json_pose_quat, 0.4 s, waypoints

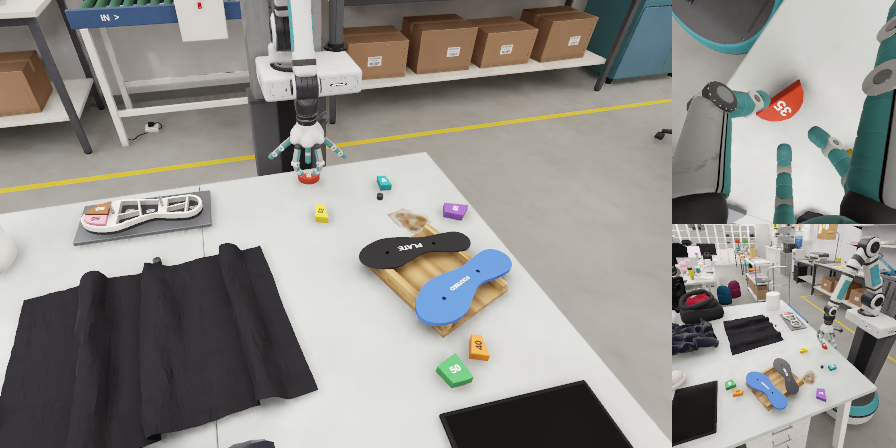R 384 -24 60, 0 0 -100, 98 -22 0, 56, tips 0 -36 147, 112 -36 130, 21 29 147, -21 29 147, -113 -37 129. Base. Camera 1434 -246 765, -72 22 -66, 27 96 2
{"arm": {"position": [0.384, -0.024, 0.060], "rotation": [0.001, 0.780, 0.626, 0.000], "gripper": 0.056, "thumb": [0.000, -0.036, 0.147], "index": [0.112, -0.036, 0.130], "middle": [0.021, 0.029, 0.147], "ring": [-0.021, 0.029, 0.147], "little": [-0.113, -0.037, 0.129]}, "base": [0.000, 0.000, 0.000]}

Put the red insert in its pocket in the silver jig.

{"arm": {"position": [0.384, -0.023, 0.030], "rotation": [0.001, 0.777, 0.629, -0.001], "gripper": 0.039, "thumb": [0.000, -0.028, 0.147], "middle": [0.016, 0.021, 0.147], "ring": [-0.016, 0.021, 0.147]}}
